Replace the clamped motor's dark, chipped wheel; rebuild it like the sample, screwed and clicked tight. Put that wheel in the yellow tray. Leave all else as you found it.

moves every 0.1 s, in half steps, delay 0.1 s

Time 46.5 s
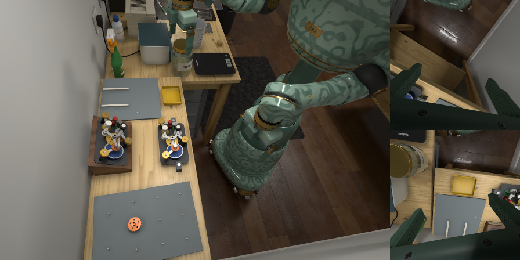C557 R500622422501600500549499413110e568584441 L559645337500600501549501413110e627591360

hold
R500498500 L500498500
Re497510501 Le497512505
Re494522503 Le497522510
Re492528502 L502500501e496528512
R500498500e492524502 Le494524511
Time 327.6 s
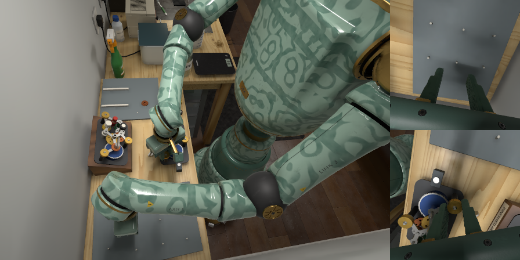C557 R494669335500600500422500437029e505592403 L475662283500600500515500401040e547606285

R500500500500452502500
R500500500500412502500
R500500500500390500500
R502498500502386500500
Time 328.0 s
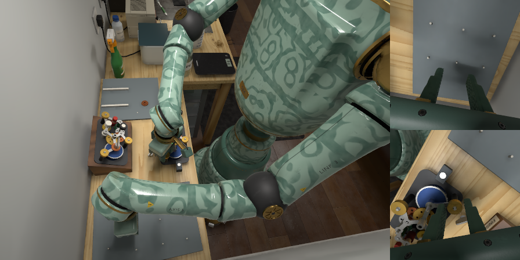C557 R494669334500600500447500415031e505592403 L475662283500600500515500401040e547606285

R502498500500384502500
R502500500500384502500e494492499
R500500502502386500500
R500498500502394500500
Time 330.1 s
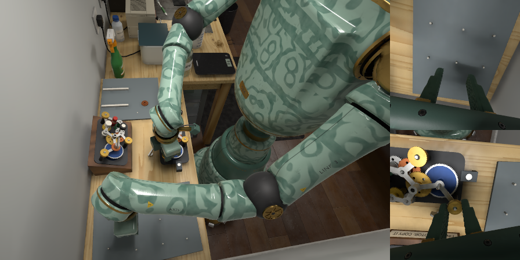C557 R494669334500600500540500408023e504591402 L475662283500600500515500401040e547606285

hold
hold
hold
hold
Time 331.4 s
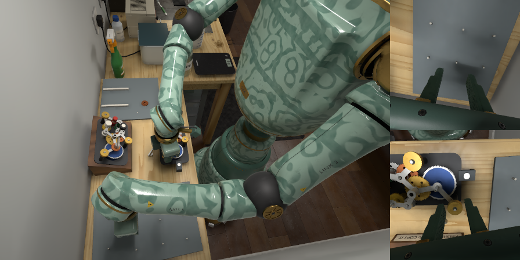C557 R494669334500600500534500406033e505591402 L475662283500600500515500401040e547606285

R496458507500496500504
R484460537500476500500
R470474573500454500500
R461486598500440500500
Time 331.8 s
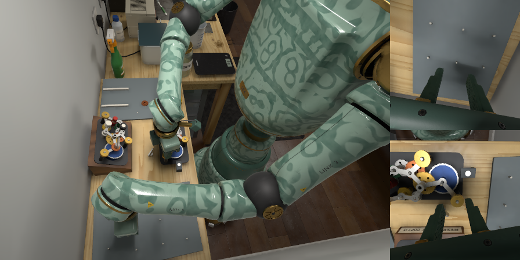C557 R493662337500600500540500408035e501589407 L475662283500600500515500401040e547606285

R457494605502438500500
R457500605502438500500
R457504605502438500500
R459508606502438500500
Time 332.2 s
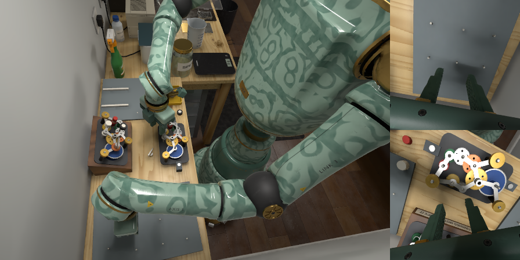C557 R484661358500600500575500434035e495587427 L475662283500600500515500401040e547606285

R459514606502438500500
R459520606502438500500
R457526603502438500500
R459538598500438500500
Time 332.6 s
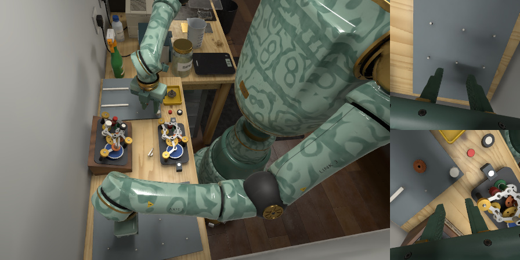C557 R477663377500600500595500468035e496586446 L475662283500600500515500401040e547606285

R465550589500438500500
R476556564502438502500
R486552536502442502500
R495532513500462502500
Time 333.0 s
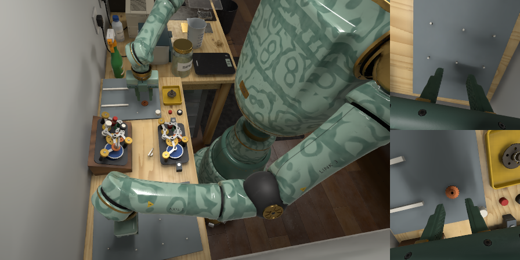C557 R469672397501600500599499511035e500587456 L475662283500600500515500401040e547606285

R500510502500484500500
R500500500
hold
hold
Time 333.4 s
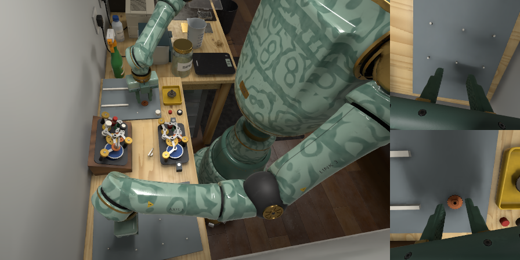C557 R468677400500600500594500534035e500589455 L475662283500600500515500401040e547606285

R500506498
R500514498
R500518498
R502516500
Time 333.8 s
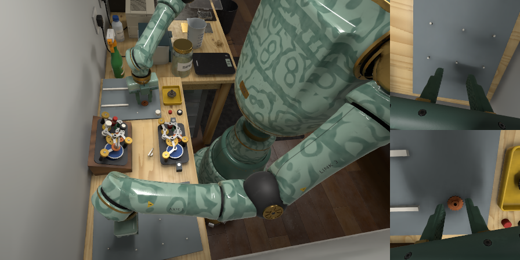C557 R467679400500600500594500534035e501590454 L475662283500600500515500401040e547606285

R502512498e497500493
R500508500
hold
hold
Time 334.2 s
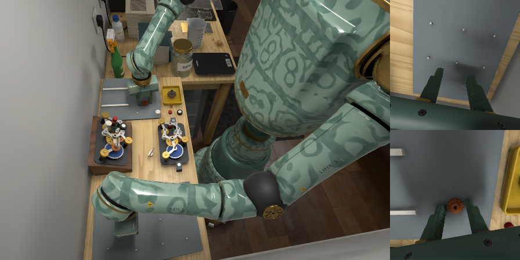C557 R467682400500600500594500534035e501590453 L475662283500600500515500401040e547606285

R502500500500500500479
hold
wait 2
R500498500
R500492500
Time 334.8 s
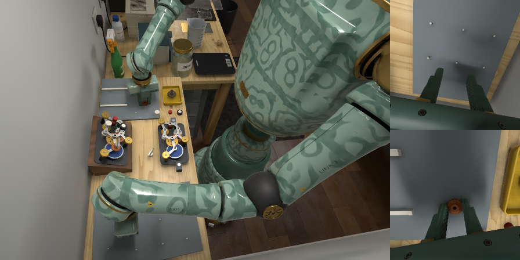C557 R468682400500600500594500534025e501590453 L475662283500600500515500401040e547606285

R500486500
R500488500
hold
hold
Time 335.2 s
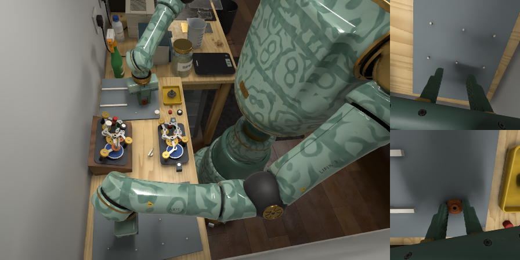C557 R467680400500600500594500534025e500590453 L475662283500600500515500401040e547606285

R502498500
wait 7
R506474489500504502500
R516448475500510502500
R531436451500512500500
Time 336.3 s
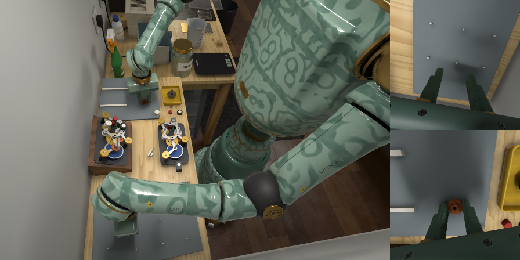C557 R468680400500600500594500533025e500589454 L475662283500600500515500401040e547606285

R544442430500512498500
R551454413500510500500
R555466405500510500500
R559474404500510500500
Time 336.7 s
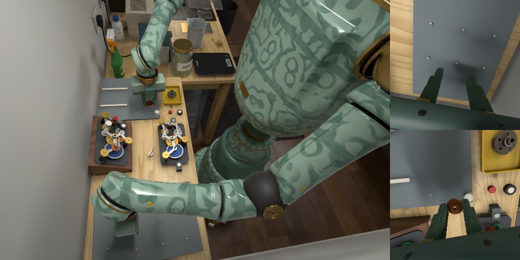C557 R476666385499600500597501525025e497586450 L475662283500600500515500401040e547606285

R559480404500512498500
R558486402500512498500
R558492402498510500500
R560496402498510500500
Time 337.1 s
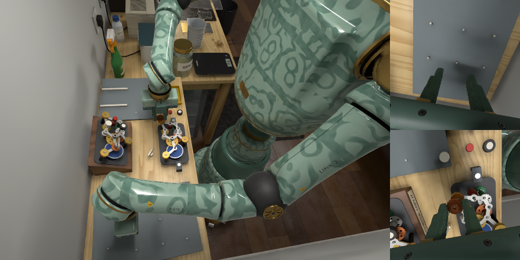C557 R486663368500600501598500518025e495587434 L475662283500600500515500401040e547606285

R559500406498512500500
R549506423500512500500
R534510444500510500500
R519508469
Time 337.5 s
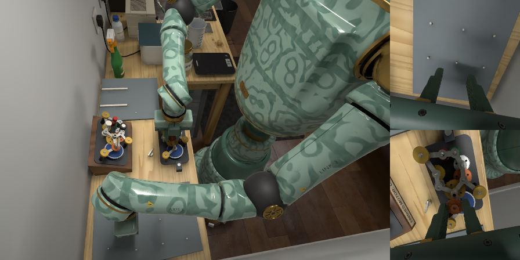C557 R499663346500600500600500509025e499590416 L475662283500600500515500401040e547606285

hold
hold
hold
R500508502
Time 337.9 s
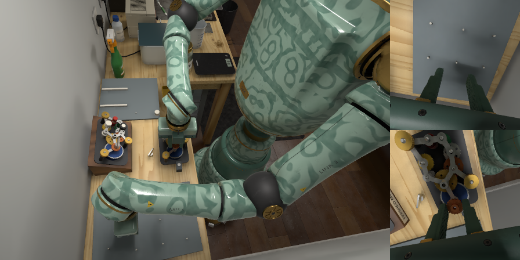C557 R501664342500600500600500506025e500591412 L475662283500600500515500401040e547606285

R500516502
R500518502
R500514500
R502514502
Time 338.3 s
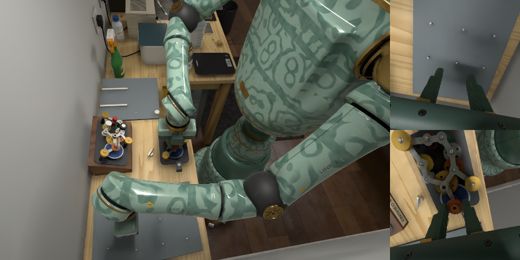C557 R501666342500600500600500506025e501592412 L475662283500600500515500401040e547606285

R502512502
R500510502
R500508502
hold
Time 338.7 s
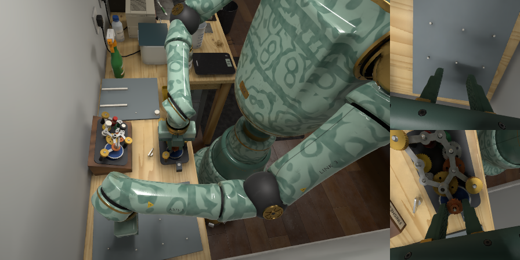C557 R501669342500600500600500506025e502593412 L475662283500600500515500401040e547606285

hold
hold
R500500502500500500510
hold
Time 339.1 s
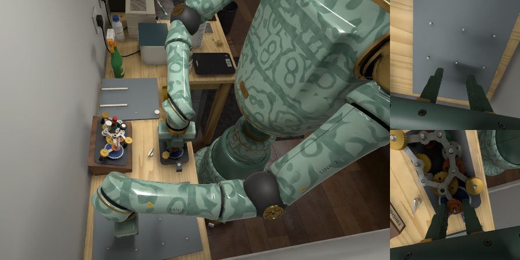C557 R501670342500600500600500507025e502593412 L475662283500600500515500401040e547606285

R502498500
hold
R501484504
R503460517
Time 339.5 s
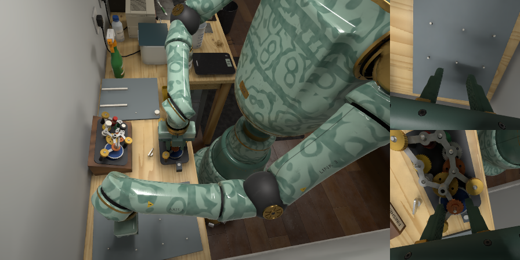C557 R501669343500600500600500506035e502593412 L475662283500600500515500401040e547606285

R503450544500492502497
R504460579500474502500
R507478602500460500500
R509500610502456498500
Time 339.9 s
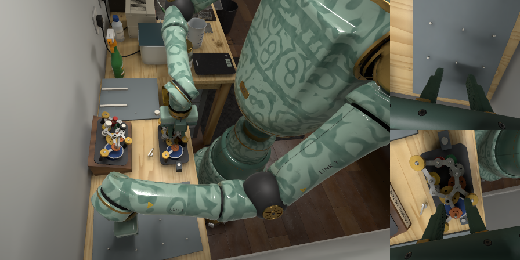C557 R502661351499600499599501514032e497590422 L475662283500600500515500401040e547606285

R509518612502456500500
R508532608502456500500
R508542604502454500500
R507554600502454500500
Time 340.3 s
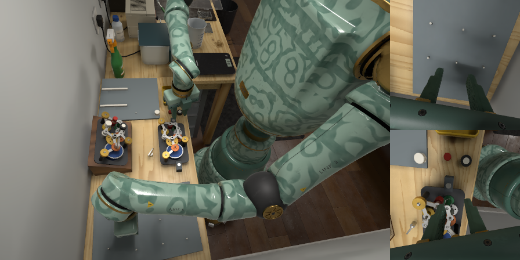C557 R504665377499600500588501548032e497589443 L475662283500600500515500401040e547606285

R505558581502456500500
R505556554502456500500
R502540527500466500500
R502520511500482500500
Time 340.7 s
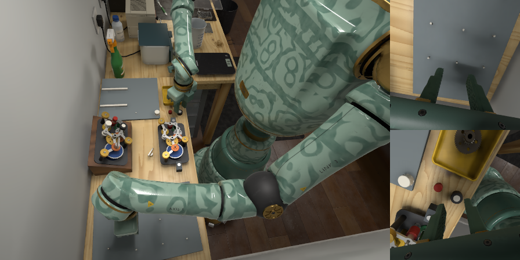C557 R505675391500600500570500571032e502591457 L475662283500600500515500401040e547606285

R500504502
hold
hold
R500506500
R498514500
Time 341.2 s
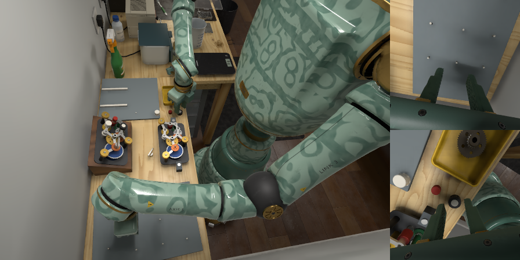C557 R505678392500600500565500576032e503591457 L475662283500600500515500401040e547606285

R500520500
R502518500
R502514500
R500508500
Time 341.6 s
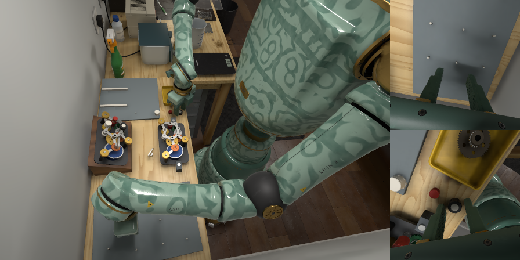C557 R505682392500600500565500576032e504593456 L475662283500600500515500401040e547606285

hold
R500500500
R500500500500500500480
hold
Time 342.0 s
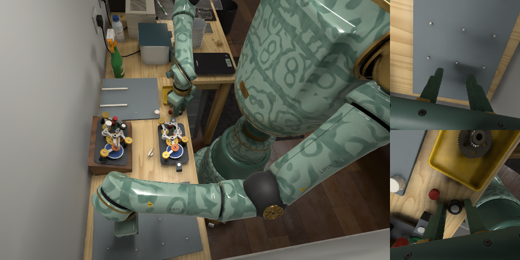C557 R505683392500600500565500576032e504594456 L475662283500600500515500401040e547606285

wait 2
R500498500
R500492500
R502486500
R502488500
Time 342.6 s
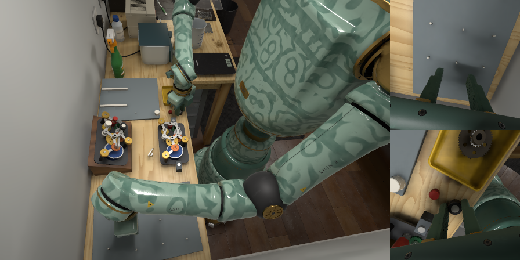C557 R505682392500600500565500576023e504593456 L475662283500600500515500401040e547606285

hold
hold
hold
R501472488500498500500
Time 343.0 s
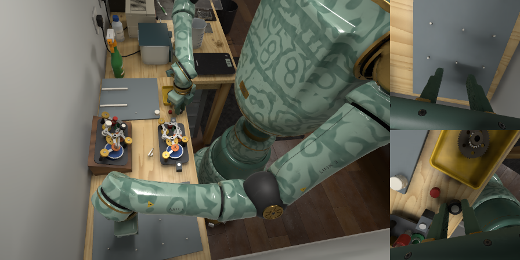C557 R505681392500600500565500576023e504593457 L475662283500600500515500401040e547606285

R500444473500494500500
R497430448500492500500
R498432424500494498500
R498442405502494498500
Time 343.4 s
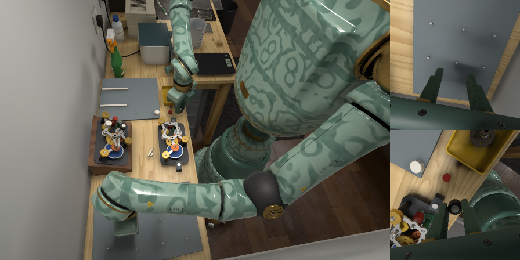C557 R504670384500600499562501579023e500590454 L475662283500600500515500401040e547606285

R497458401502492500500
R498484416500492500500
R498506440498494500500
R498510469
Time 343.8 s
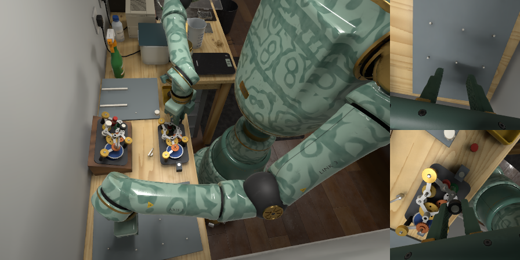C557 R503664366501600501558499582023e495588436 L475662283500600500515500401040e547606285

R500504492498498502500
R500500500
hold
hold
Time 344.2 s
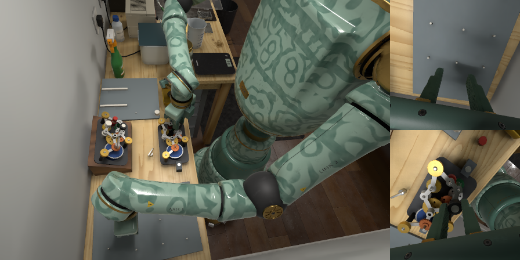C557 R503665363500600500556500583023e496589432 L475662283500600500515500401040e547606285

R502508502
R502514502
R502518502
R502516500
R502516500
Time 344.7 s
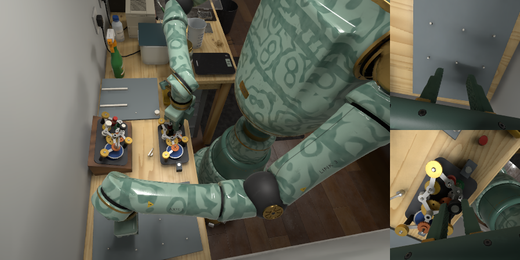C557 R503667363500600500557500582023e497590432 L475662283500600500515500401040e547606285

R500512500
R500514500
R500518500
R502522502
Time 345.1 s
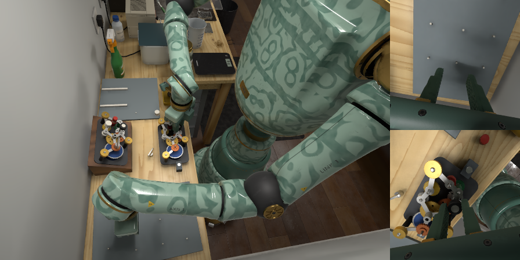C557 R503668363500600499556501583023e497591432 L475662283500600500515500401040e547606285

R502524502
R502524500
hold
hold
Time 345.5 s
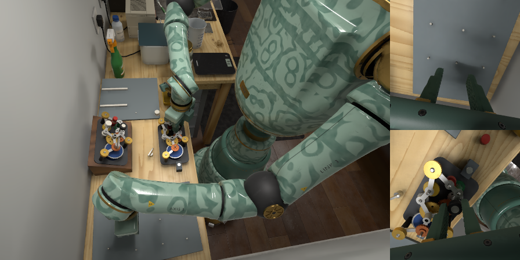C557 R503669363500600499556501583023e498591432 L475662283500600500515500401040e547606285

hold
R502514502
R502508502
R502502500
R502496500
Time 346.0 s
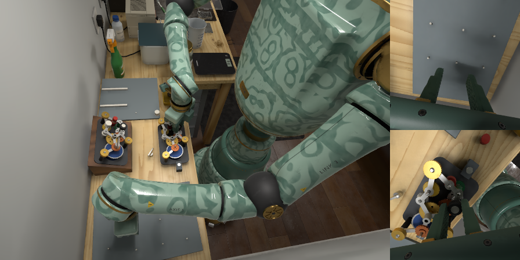C557 R503669363500600500556500583023e498591432 L475662283500600500515500401040e547606285

hold
hold
hold
R502498500
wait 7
R502500500500500500510
R502500500500500500509
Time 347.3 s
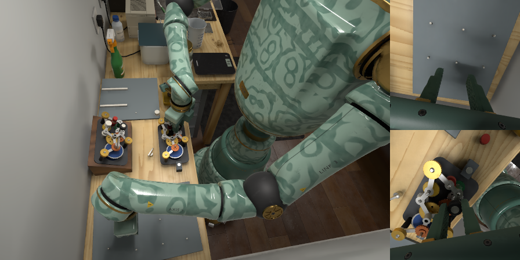C557 R503669363500600500556500583023e498591432 L475662283500600500515500401040e547606285

hold
hold
R500492502
R498472508
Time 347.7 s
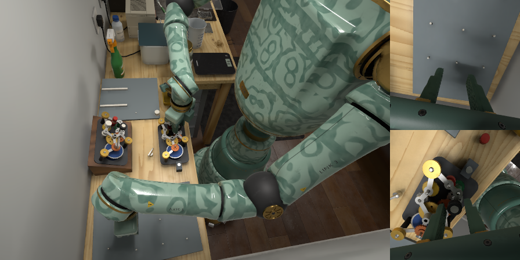C557 R503669363500600500556500583032e498591432 L475662283500600500515500401040e547606285

R494456519500500500493
R486466546
R479490571
R477518581
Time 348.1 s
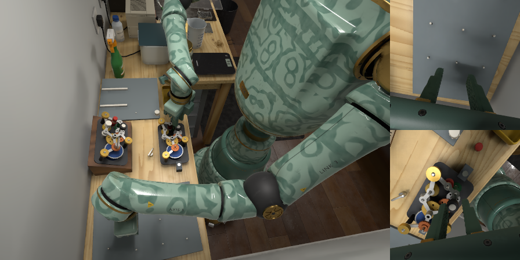C557 R502663366500600499556501583025e495587437 L475662283500600500515500401040e547606285

R477540579502500500500
R478552573
R480556565
R483552550
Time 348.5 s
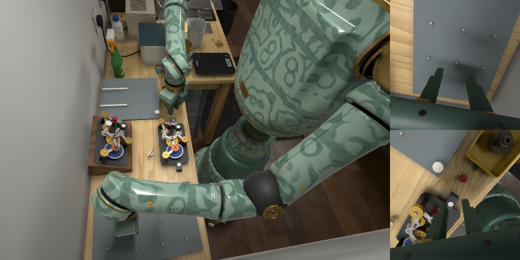C557 R497669384500600500557500582025e498588451 L475662283500600500515500401040e547606285

R491542533
R497522516
hold
hold
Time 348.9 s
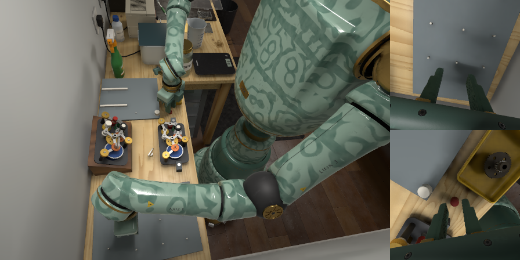C557 R495678392500600500556500583025e501590456 L475662283500600500515500401040e547606285

R500500500
R500506498
R500514498
R500518498
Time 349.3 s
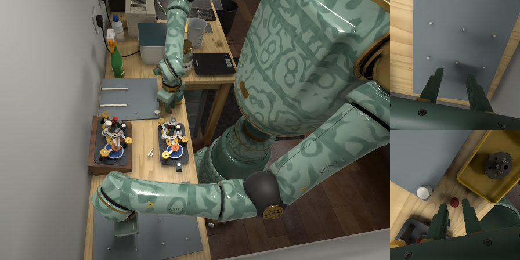C557 R495679392500600500557500583025e501590455 L475662283500600500515500401040e547606285

R500518500
R500514500
R500508500
hold
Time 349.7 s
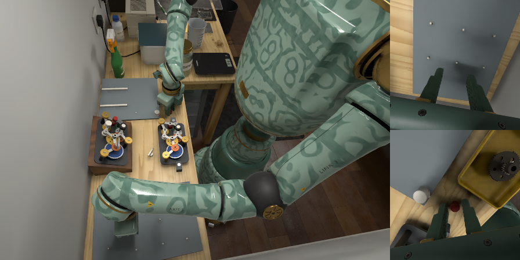C557 R495683392500600500557500583025e502592454 L475662283500600500515500401040e547606285

hold
R502500500500500500482
hold
hold
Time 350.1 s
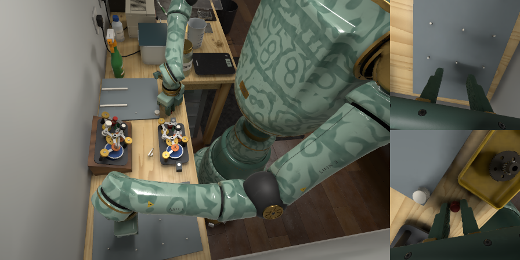C557 R495683391500600500556500583015e502592454 L475662283500600500515500401040e547606285

hold
R500498500
R500492500
R500486500
R500488500
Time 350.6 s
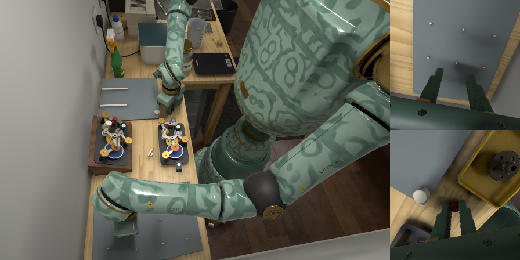C557 R495682392500600500557500582015e502592454 L475662283500600500515500401040e547606285

hold
hold
hold
R502476490
R503454476
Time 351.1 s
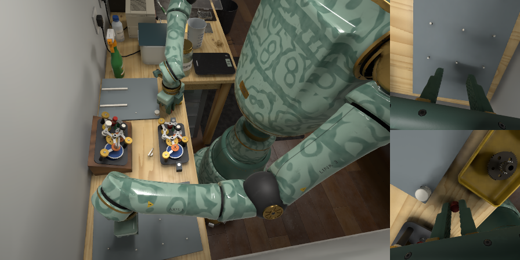C557 R495681391500600500557500583015e502592455 L475662283500600500515500401040e547606285

R503440456
R505438440
R503442427
R504452423
